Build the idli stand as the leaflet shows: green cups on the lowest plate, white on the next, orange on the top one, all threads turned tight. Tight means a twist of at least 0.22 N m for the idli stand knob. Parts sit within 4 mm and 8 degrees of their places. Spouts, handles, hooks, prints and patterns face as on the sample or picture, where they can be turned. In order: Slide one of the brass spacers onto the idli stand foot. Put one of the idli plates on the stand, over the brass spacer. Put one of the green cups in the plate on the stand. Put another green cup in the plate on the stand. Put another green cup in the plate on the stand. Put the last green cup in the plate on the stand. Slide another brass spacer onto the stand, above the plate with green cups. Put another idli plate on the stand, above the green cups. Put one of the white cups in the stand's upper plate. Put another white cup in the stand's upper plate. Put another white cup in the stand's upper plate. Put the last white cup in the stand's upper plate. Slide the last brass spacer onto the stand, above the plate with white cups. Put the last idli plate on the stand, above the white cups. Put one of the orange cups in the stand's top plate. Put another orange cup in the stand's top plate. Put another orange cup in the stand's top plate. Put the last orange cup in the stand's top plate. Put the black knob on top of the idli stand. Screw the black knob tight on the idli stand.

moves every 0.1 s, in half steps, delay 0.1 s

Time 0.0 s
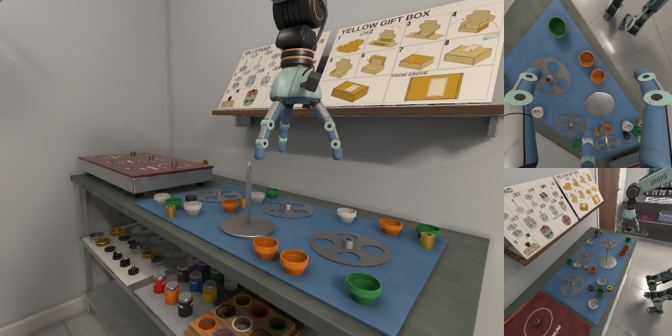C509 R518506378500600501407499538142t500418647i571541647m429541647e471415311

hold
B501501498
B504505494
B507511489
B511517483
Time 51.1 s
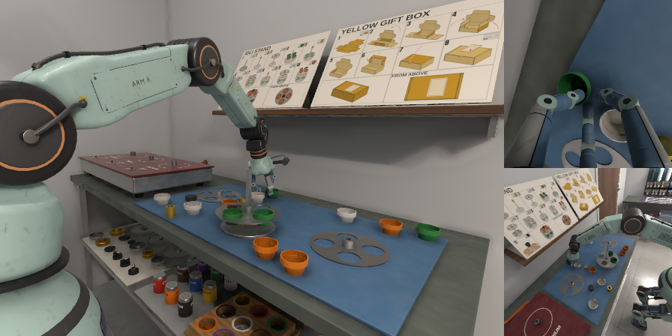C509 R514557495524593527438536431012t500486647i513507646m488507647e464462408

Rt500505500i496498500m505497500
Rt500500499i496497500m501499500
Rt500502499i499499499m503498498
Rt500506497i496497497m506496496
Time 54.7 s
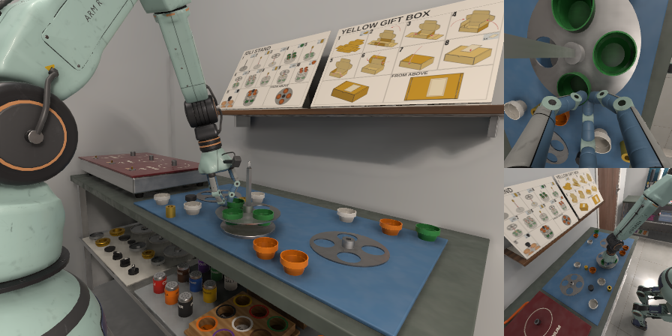C509 R481548431524597507407525475001t500490647i507504645m494504646e447419376

hold
hold
hold
Rt500505498i498498499m502496498
R500498500t500499500i499500500m501500500
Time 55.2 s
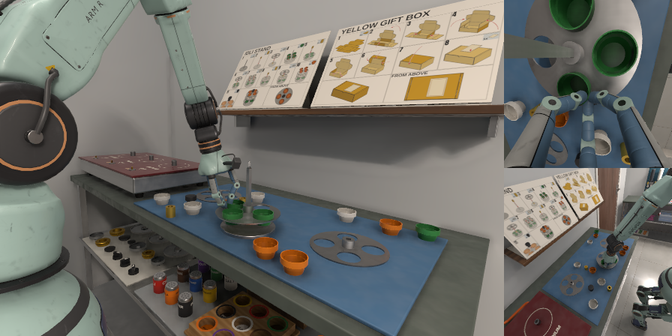C509 R480549431524597507407525475001t500490647i507504645m494504646e447420377

Rt500498500i502501500m498501500
R500496500t500496500i504502500m496502500
R500488500t500492499i507504500m491505500
R502476502i507504500
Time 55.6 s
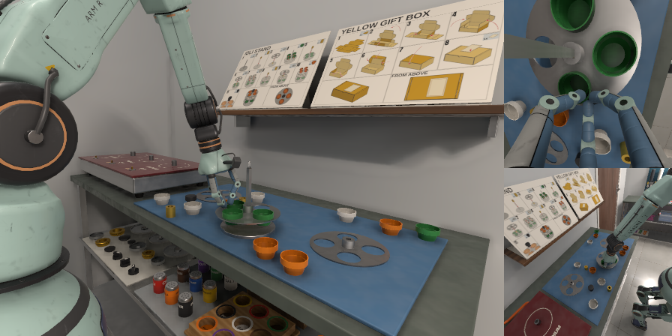C509 R481548431524597507407525475008t500486647i510506646m491506646e447420377

R513456511502504502500t500496500i505503501
R530440519504510502500
R548444526508520501500i502501501
R559460529510530503500
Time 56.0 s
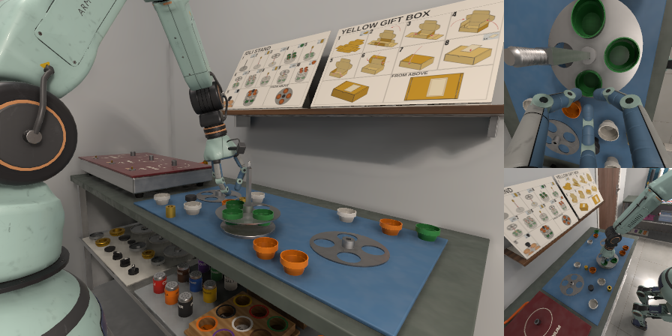C509 R485538434524597509405525481021t500481647i515509646m484509646e446417372

R557474527512534503500
R550484522512536503500
R546490516512534505500
R546490516514534505500
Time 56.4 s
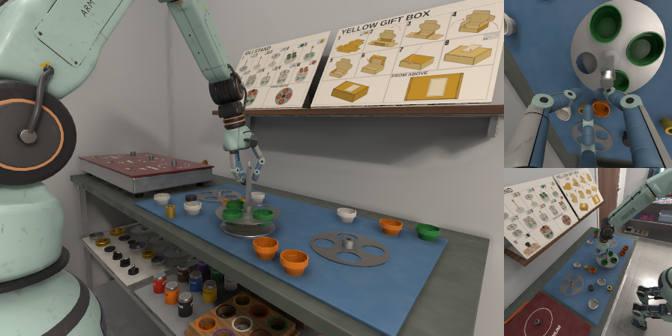C509 R497532439524597511403523508022t500481647i516510647m484510646e449418373

R547490514514536503500
R545492510512534503500
R547494508512534505500
R547494508514534505500
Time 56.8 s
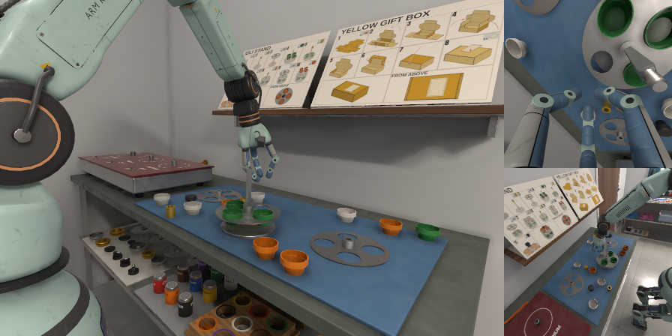C509 R507530442524596515408517535022t500481647i516510647m484510646e453420374

R547496506514534505500
R546496502513534507500
R546496500513534507500
R548496500513534507500
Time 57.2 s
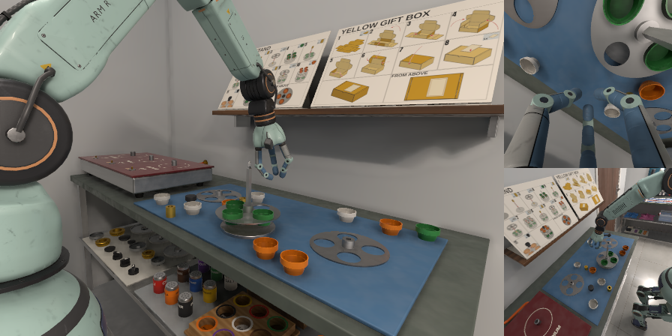C509 R518529443524595518420508560022t500481647i516510647m484510646e457422375

R548496496513534507500
R548494494515534507500
R547494492515534507500
R547496490513534507500
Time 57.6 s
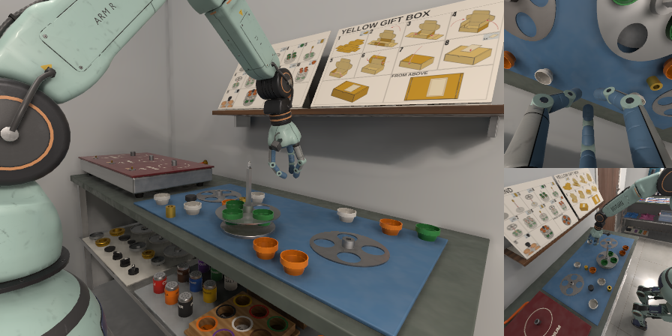C509 R528528442524595522438497579022t500481647i516510647m484510646e462424375

R547498488513534509500
R545498486513534509500
R545496484513534509500
R545496482513534509500
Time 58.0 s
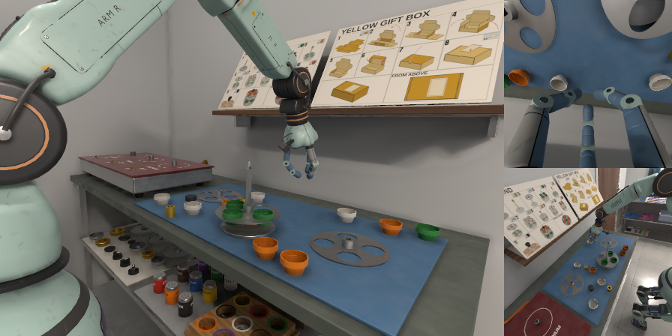C509 R538528439523594525461485591022t500481647i516510647m484510646e466427374

R546496480513534509500
R544498480513534509500
R542500480513534509500
R542500478513534511500
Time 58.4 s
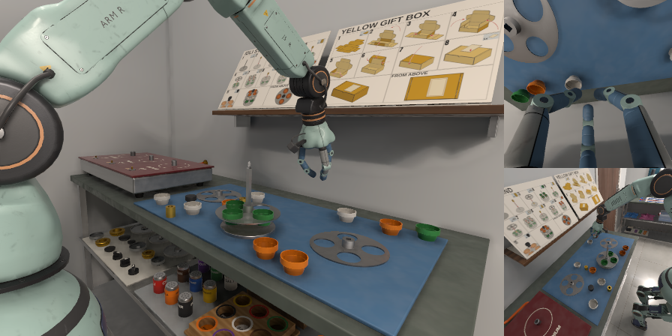C509 R548527435524593528487474596022t500481647i516510647m484510646e471429372

R542500478513532511500
R542502478513532511500
R542502478513532511500
R542502478513534511500
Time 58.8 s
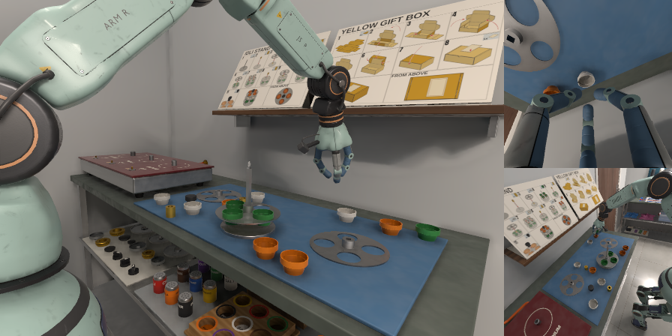C509 R557527430523592532513465593022t500481647i516510647m484510646e476431370

R544504476513534511500
R544506476513534511500
R540506476513532513500
R542506476513532513500
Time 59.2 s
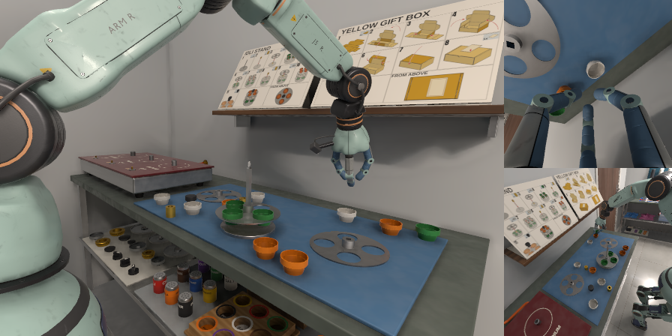C509 R567528425524591535540458582022t500481647i516510647m484510646e481434368

R542508476513532513500
R540510478511532513500
R542510478511532513500
R540512478513532513500
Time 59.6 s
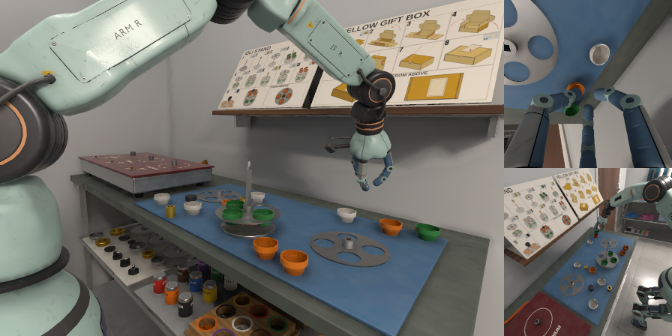C509 R576530420523590538562457565022t500481647i516510647m484510646e487439366

R540514478513532513500
R538514480513530513500
R525510486507518507500
R508502495502506502500
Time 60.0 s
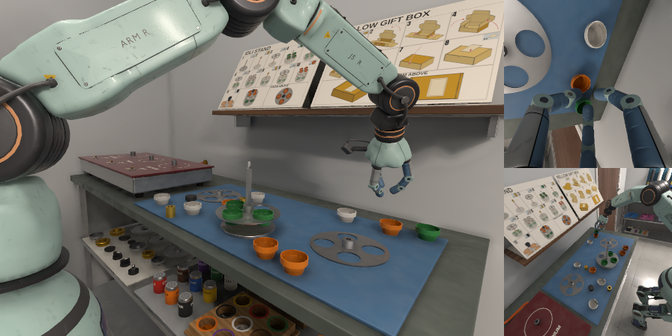C509 R584532415523588541579458545022t500481647i516510647m484510646e493445364

hold
hold
R517508492505514506500
R535516483511526513500
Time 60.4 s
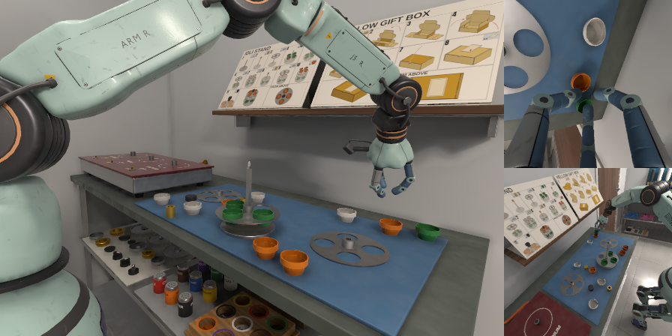C509 R585532415524588541580458543022t500481647i516510647m484510646e493446363

R542522480514532517500
R543524482514532517500
R546530480513532515500
R552534479511530515500
